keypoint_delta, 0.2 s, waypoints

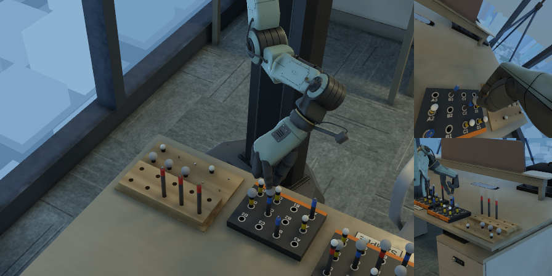R 161 1058 974, -6 100 -3, -90 -7 -42, 0, tips 19 44 149, 22 63 151, 7 53 89, -13 49 80. Camera 1204, 0 68 73, 100 0 0

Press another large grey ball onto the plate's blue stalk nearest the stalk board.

R500509501t500506500i500499500m500500500r500500500
